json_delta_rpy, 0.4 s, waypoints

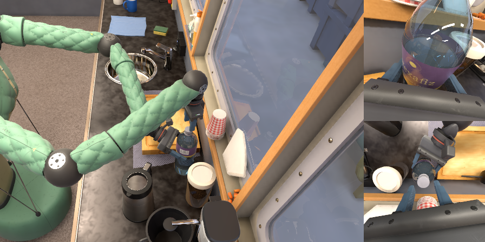R 954 -318 315, 0 0 -100, -24 97 0, 45. L 959 -323 144, 83 -43 -34, -46 -89 0, 82. Camera 765 -1111 1199, 13 67 -73, 99 -12 7

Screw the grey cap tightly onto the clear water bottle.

{"right": {"position": {"x": -1.6, "y": -0.6, "z": -0.2}}, "left": {"position": {"x": -2.0, "y": -0.8, "z": 2.9}, "rotation": {"roll": -0.1, "pitch": -0.2, "yaw": 0.0}, "grip": 0.66}}
